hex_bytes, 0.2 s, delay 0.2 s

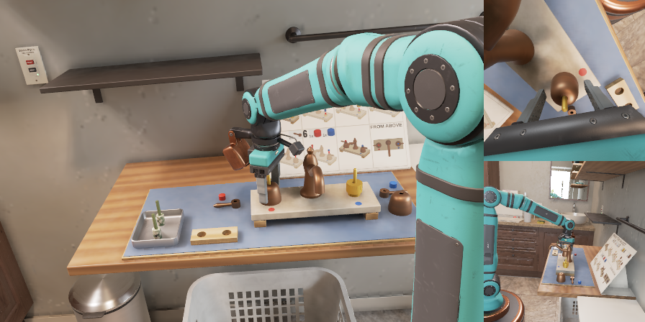R 25 524 901, 0 100 0, -43 0 -91, 74. Camera 1364, -4 44 90, 100 9 0

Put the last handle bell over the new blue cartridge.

84B7D75E8800802A52542
